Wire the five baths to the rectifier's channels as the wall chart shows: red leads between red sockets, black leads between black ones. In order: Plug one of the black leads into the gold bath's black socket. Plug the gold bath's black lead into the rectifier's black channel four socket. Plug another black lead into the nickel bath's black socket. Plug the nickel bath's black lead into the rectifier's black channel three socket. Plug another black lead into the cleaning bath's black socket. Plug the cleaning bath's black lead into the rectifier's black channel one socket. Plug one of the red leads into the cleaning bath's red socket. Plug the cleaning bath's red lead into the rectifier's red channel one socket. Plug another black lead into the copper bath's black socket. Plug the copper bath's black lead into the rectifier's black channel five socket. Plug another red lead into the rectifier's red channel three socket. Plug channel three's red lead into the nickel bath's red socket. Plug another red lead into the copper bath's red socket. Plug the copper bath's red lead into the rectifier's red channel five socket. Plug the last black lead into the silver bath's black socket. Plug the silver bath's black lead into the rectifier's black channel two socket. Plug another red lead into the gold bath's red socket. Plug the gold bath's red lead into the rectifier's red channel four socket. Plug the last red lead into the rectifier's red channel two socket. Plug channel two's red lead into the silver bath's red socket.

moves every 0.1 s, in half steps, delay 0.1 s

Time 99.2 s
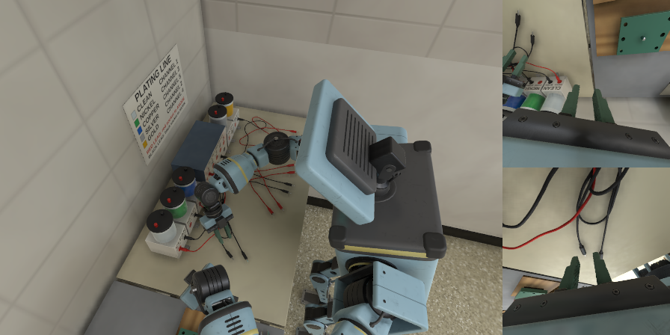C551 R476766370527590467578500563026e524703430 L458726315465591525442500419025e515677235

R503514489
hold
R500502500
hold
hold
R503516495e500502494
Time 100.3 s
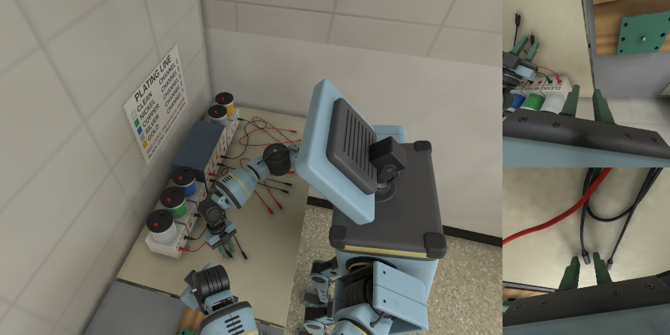C551 R479778364527591467577500564026e525709426 L458726315465591525442500419025e515677235

hold
hold
R500504500500500500474
hold
hold
hold
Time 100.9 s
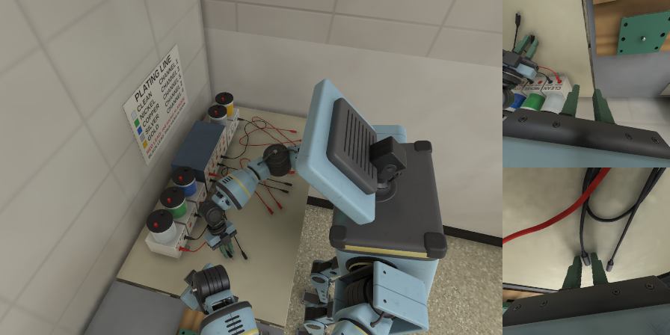C551 R479778364527591467577500564011e525709426 L458726315465591525442500419025e515677235

R500500500
R498476509
R495448520500504500500
R490434538500522500500
R490442553499542498500e511460582
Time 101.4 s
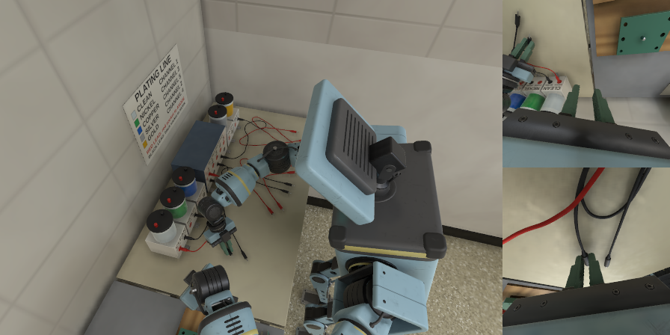C551 R478769368524591466581500559011e525704433 L458726315465590525442500419025e515677235

R490458553499554498500e516464587
R490470546500558500500
R493480541502560499500
R491480542500560500500
R491484542499560498500e526474557
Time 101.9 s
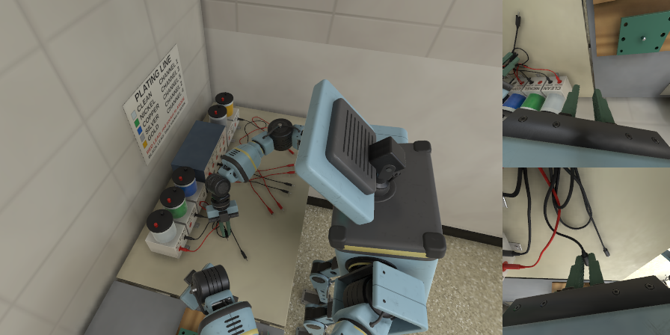C551 R476761381503591458600500509011e531697454 L458726315465590525442500419025e515677235

R490486544499562498500e527470551
R488488547500562500500e525470545
R490490546500560500500e524470541
R490492546501560498500
R488492547501560498500
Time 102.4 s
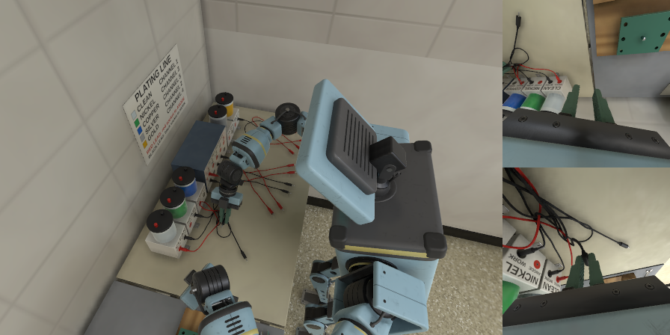C551 R473758392482591462591500459011e537689466 L458726315466591525442500419025e515678235

R488494547500562500500
R488498547500562500500
R490500546500562500500e511476511
R488500545502562499500
R488502545502562499500
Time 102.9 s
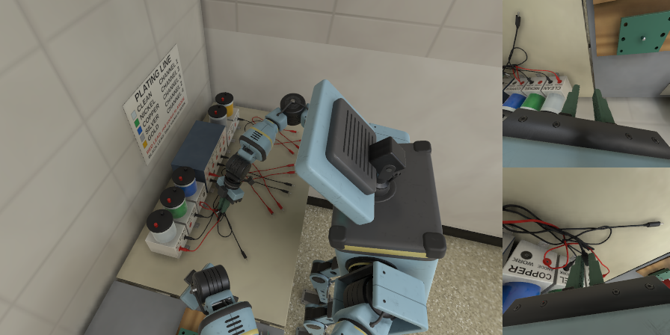C551 R470756404464590477554500416011e541683470 L458726315465590525442500419025e515677235

R489508543500562500500
R489508541500562500500
R490512540499560498500e491498490
R487516543502560499500e487504485
R486524546502558499500e487512485
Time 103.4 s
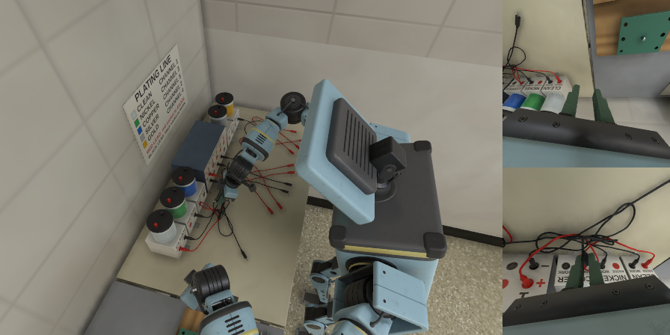C551 R467759416458591500500500400011e539683468 L458726315466591525442500419025e515678235

R483542544500540500500e491522490
R484556540500520500500
R490542524500508500500
R496516507
R498504501
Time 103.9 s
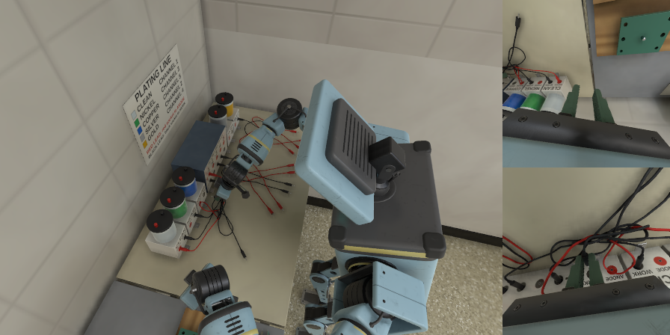C551 R463769425459591511474500403011e538689467 L458726315465591525442500419025e515678235

hold
R500500500
hold
hold
hold
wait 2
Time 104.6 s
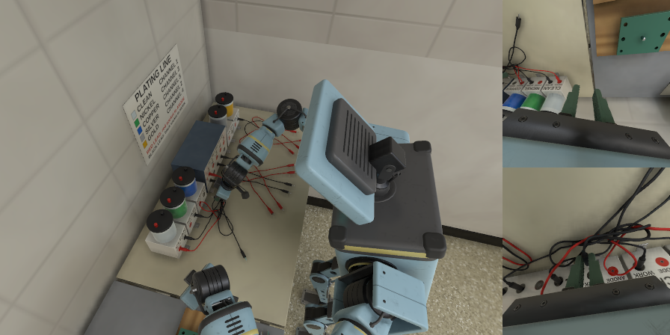C551 R463769425459591511474500403011e538689467 L458726315465591525442500419025e515678235

R487496504501500502500
R473494508501500504500
R469496507
R471500508
R477500506
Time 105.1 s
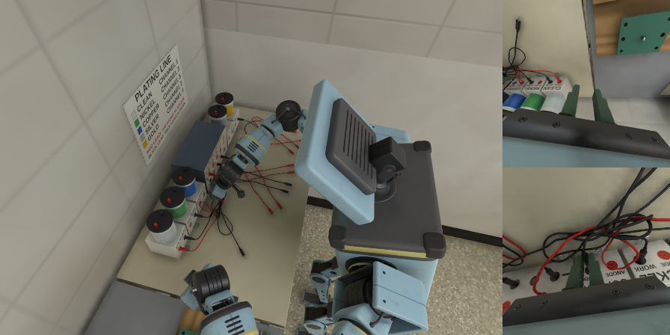C551 R457768427458590511474500403011e536690465 L458726315465591525442500419025e515678235

R483500505
R487500504
R488500503
R492500502501500502500
R494500502
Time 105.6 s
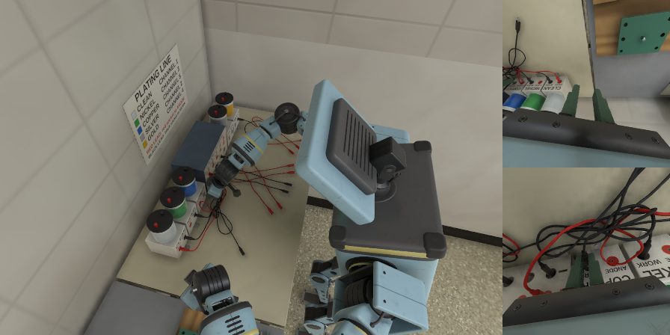C551 R455768427458590512474500403011e535691463 L458726315465590525442500419025e515678235

hold
hold
hold
R487500504
R477500506
R477500506e492498488
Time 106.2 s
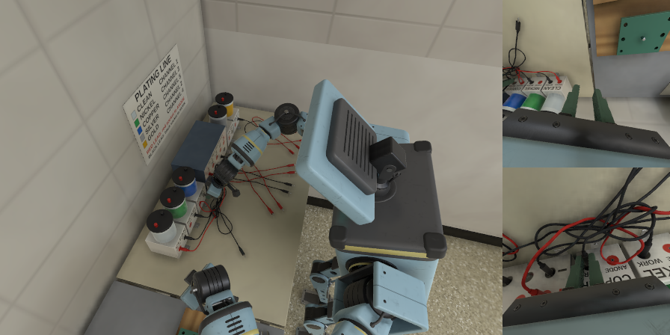C551 R453768427459590512474501403011e535691462 L458726315465590525442500419025e515678235

R477500506
R477500506
R487500504
R497500503
R504498501
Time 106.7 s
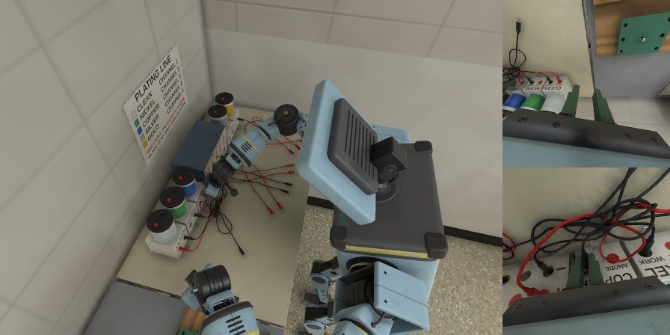C551 R452768428458590512474501403011e534691461 L458726315465591525442500419025e515678235

R506498498
R506500498
hold
hold
R506500498499500498516
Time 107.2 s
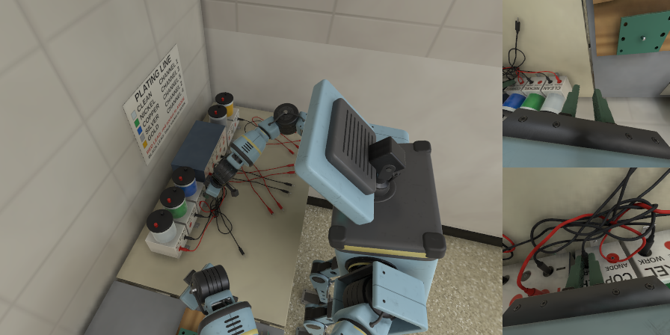C551 R452768428457589512474500403012e535690462 L458726315465591525442500419025e515677235

hold
R504498499
hold
R502496499
R514478492
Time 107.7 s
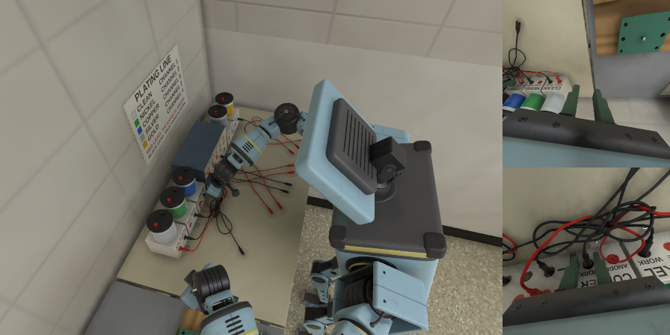C551 R454767427458590512474500403027e535690463 L458726315466591525442500419025e515677235

R530458479500496500500
R542452463500482500500
R545458452500464500500e519466522
R539472454500452500500e519474522
R530484460500444500500e516486520
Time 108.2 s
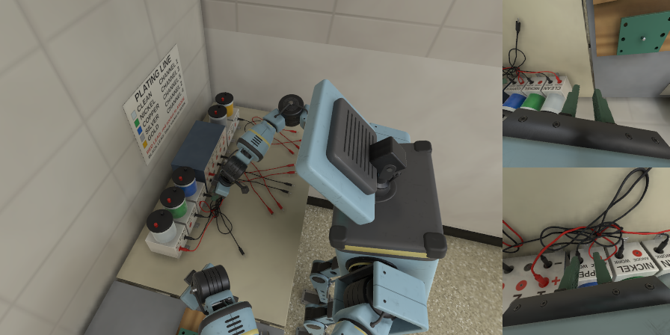C551 R463757418456590502497500400027e539682468 L458726315465590525442500419025e515677235

R527494463499442498500e516496520
R525492464499442498500e513498515
R523492462500442500500e509500510
R524498460500442500500e506504507
R524500460500442500500e503508503
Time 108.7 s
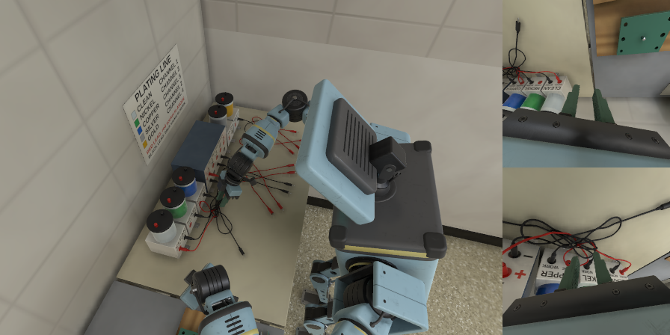C551 R471756407463590477554501416027e542682471 L458726315465590525442500419025e515677235

R524502460499442498500e498512501
R524502460499442498500e495516495
R524502458500442500500e492518492
R521502457501442502500e488520487
R524510458500442500500e485526483
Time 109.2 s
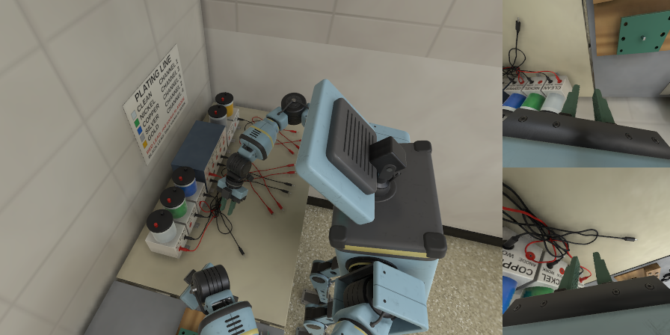C551 R477757395480590462589500455027e540686470 L458726315466591525442500419025e515678235

R522506459500442500500e483524478
R520508461500442500500e480524472
R520510459500442500500e479524469
R520512461500442500500e475524463
R518512462500442500500e476520459
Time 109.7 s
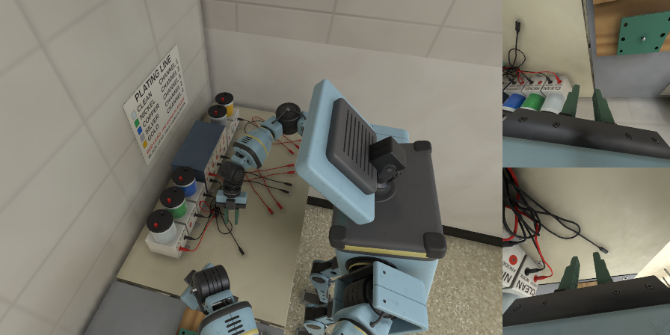C551 R482759385503590458600500508027e535693462 L458726315465591525442500419025e515677235

R518514462500442500500e475520455
R520516459500444500500e475520449
R521522457500446500500e477522446
R522532454501460502500e482522451
R524540454501478502500e487524462
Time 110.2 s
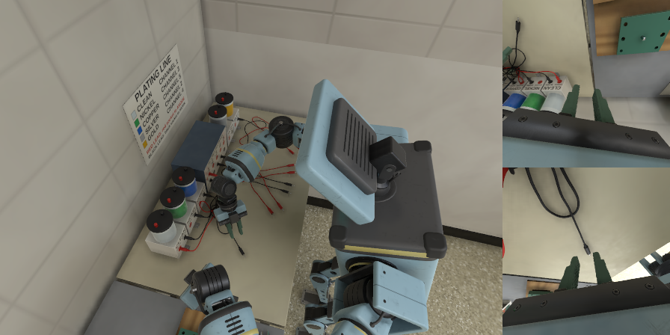C551 R487765374521591463587500549027e529699449 L458726315466591525442500419025e515677235

R517528470500492500500e494514479
R507514488
hold
hold
hold
R503516495
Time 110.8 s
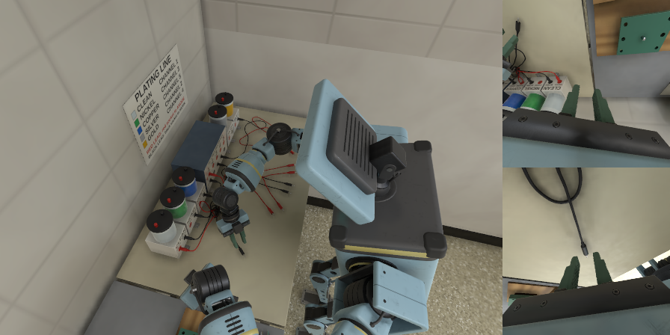C551 R489769370522591464585500552027e528701446 L458726315465591525442500419025e515677235

R503534489
R504544484
R506540484
R506528490
R501512496
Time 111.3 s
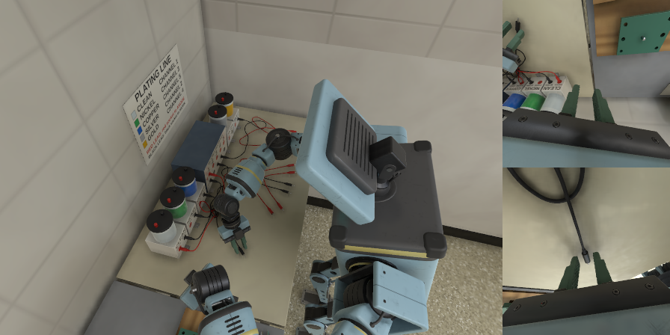C551 R491777367522591464585500552027e528706442 L458726315465591525442500419025e515677235

hold
hold
R499504498500502500500
hold
hold
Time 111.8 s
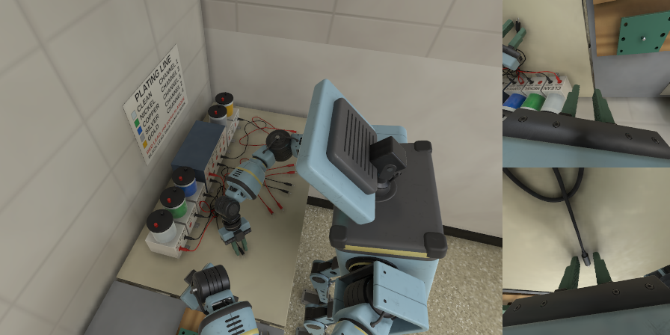C551 R491778367522591464586500552026e528706442 L458726315465591525442500419025e515677235

R500504500500500500474
hold
hold
hold
R500500500
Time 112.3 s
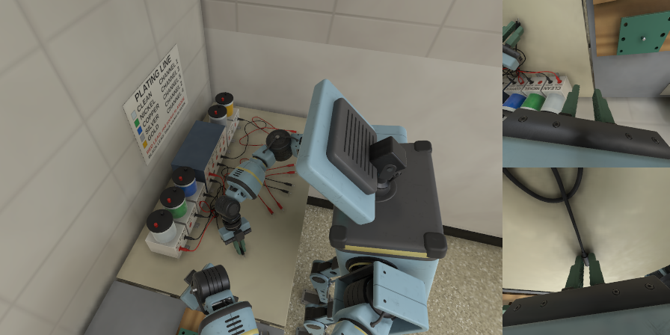C551 R491778367522591464586500551011e528706443 L458726315465591525442500419025e515677235

R499480513
R498456532e505468532
R497442563500512500500e517456562
R496446588500524500500e532460585
R495456593500538500500e542468592
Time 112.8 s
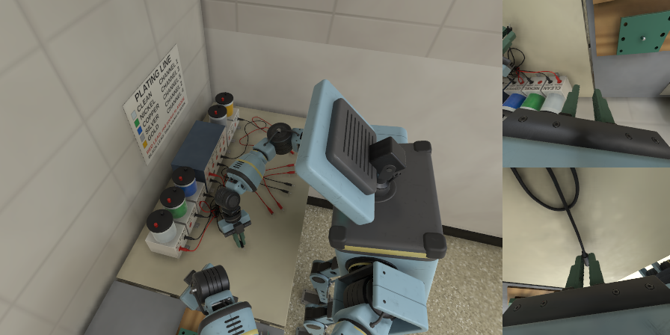C551 R490767379518591462590501544011e532699455 L458726315465590525442500419025e515677235

R496470588499548498500e549474586
R496476582499554498500e553476579
R496478582500556500500e555476572
R497486584500554500500e556478565
R493484587500554500500
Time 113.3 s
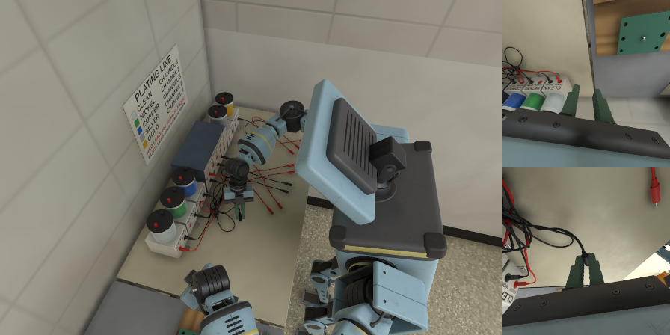C551 R489761402498590458600501496011e546692476 L458726315465591525442500419025e515677235

R494488589501554498500
R494488589502554499500
R494490591500554500500
R495490593500554500500e556484538
R495494593500554500500e552484531
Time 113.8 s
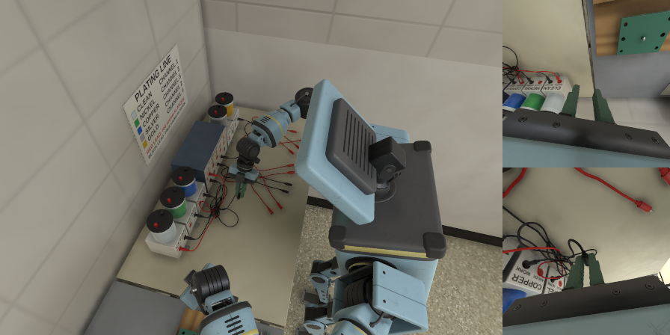C551 R487757427478591464585500447011e562688489 L458726315465591525442500419025e515678235

R492496591500554500500e549488526
R493498593500556500500e546492522
R495500593501556498500e541494520
R494500591502554499500e533496516
R492500590502554499500e530498512
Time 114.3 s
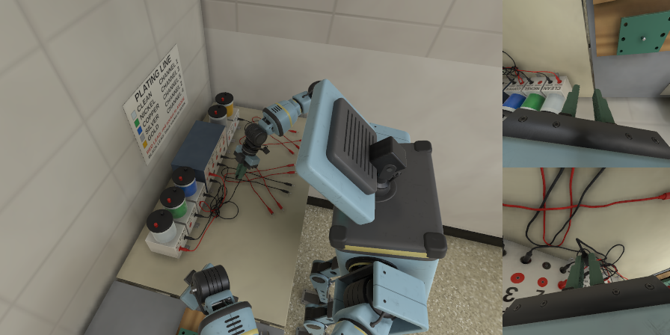C551 R486757452463591480548500412011e574686494 L458726315465591525442500419025e515678235

R493504587500556500500e525500509
R493506585500558500500e516498506
R494512583500558500500
R490512582502556499500
R491520588502552499500
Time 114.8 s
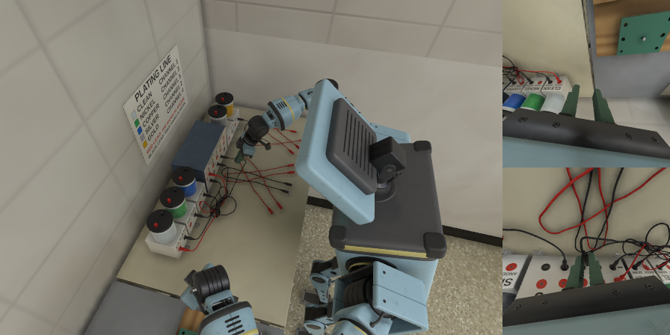C551 R484759475458591501497500400011e578687496 L458726315465591525442500419025e515677235

R489530593500546500500
R489542580500530500500
R490548559e484514494
R492534531
R497514511
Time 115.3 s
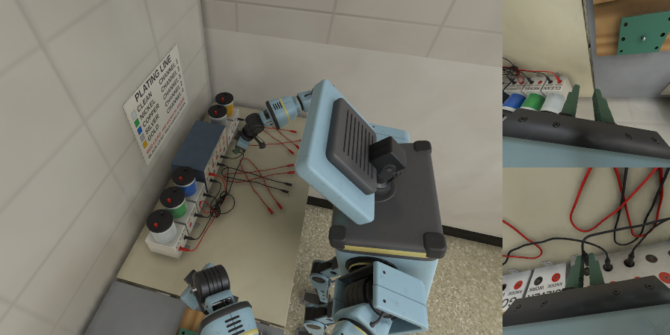C551 R481769493459591511474500403011e575690495 L458726315465591525442500419025e515677235

R500504500500500500500
hold
hold
R488498503
R476496505501502502500
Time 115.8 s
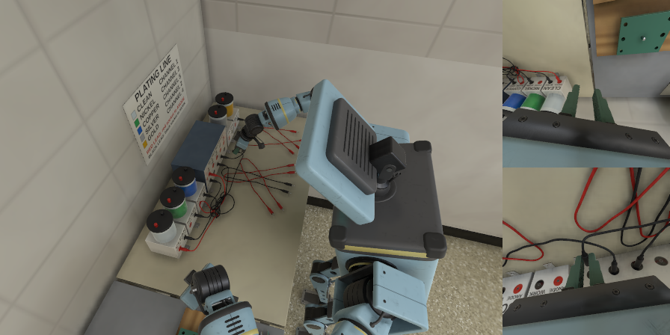C551 R480769493459591511474500403011e574691495 L458726315465591525442500419025e515677235

R472496506
R475498507
R479500506
R485502504
R488500503
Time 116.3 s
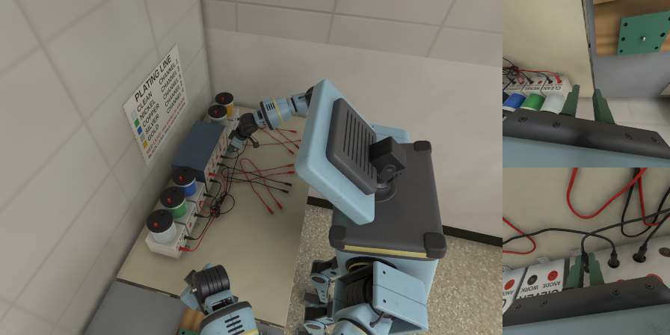C551 R474769494458590511473500404011e569692492 L458726315465591525442500419025e515677235

R490500503
R492500502
hold
hold
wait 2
R487500504
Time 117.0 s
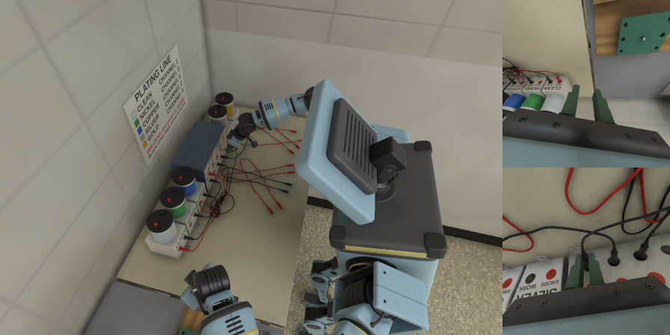C551 R473768495459590511473500404011e568692492 L458726315465590525442500419025e515677235

R477500506
R475502507
R477502506
R481502505
hold
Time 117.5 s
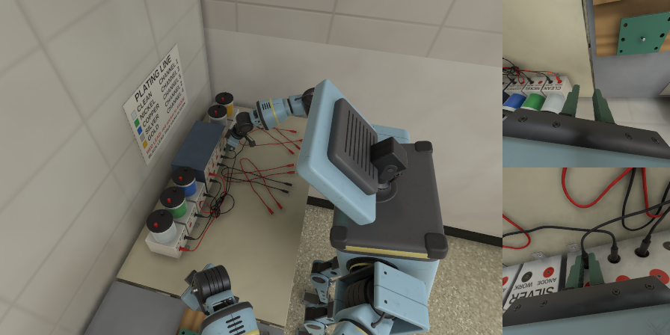C551 R471768495460591511473500404011e565693490 L458726315465590525442500419025e515677235

R494500502
R504500499
R506500498
hold
hold
hold
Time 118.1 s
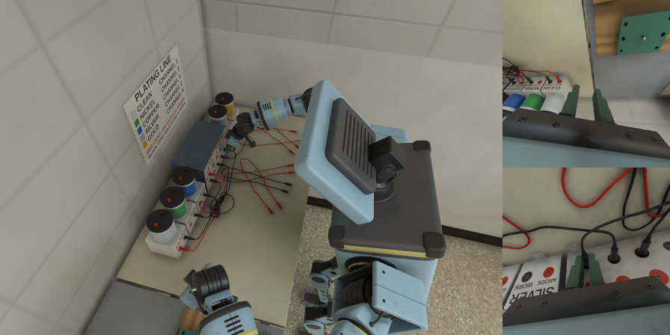C551 R471768495458590512473500404011e567693491 L458726315465591525442500419025e515677235

R506500498499500498515
R506500498
hold
hold
R501496498
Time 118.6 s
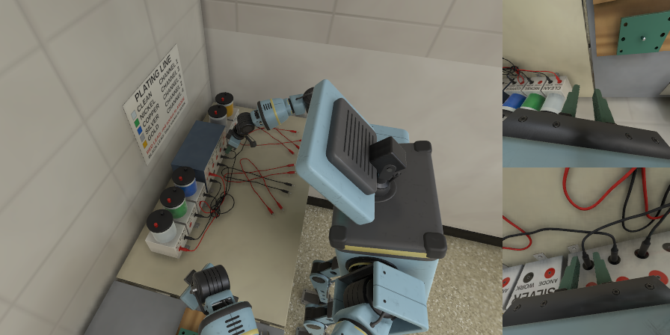C551 R472768495459590511473500404026e567692491 L458726315465590525442500419025e515677235

R516478489
R531458477500498500500e536472517
R547452454500484500500e550470521
R554458435500466500500e556478522
R549472437500452500500e551488519
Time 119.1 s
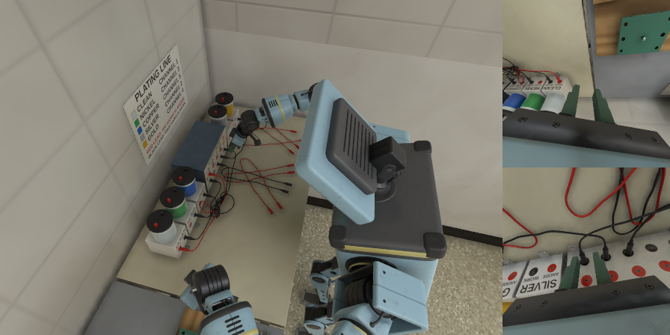C551 R481759486457590507485500401026e577687496 L458726315465590525442500419025e515677235

R541484445500444500500e539496514
R535492449499440498500e532502510
R531492448498440501500e527502507
R532496445498440501500e516502504
R534498445500440500500
